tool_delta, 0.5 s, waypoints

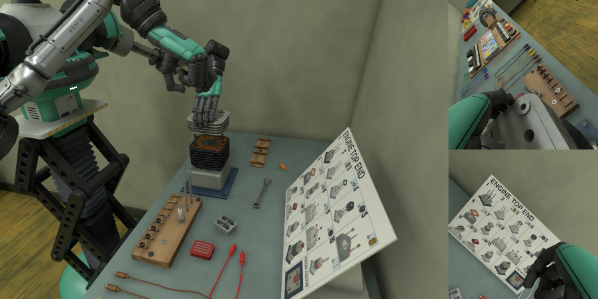R -72 165 518, -1 100 -1, 100 1 -10, 10, tips 18 29 106, 18 65 108, 7 43 74, -10 40 66, -22 39 59. L -64 329 798, 3 100 -2, 30 1 95, 96, tips 17 13 122, 21 -117 116, 4 -116 120, -12 -116 117, -28 -110 99. Base. Camera 582, -1 49 87, 100 1 0

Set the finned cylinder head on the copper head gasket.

R500499500500500500499t500500500i500500500m500500500r500500500l500500500 L501500505500499500500t496451499i500528507m500526503r501517505l499499498 B500500500
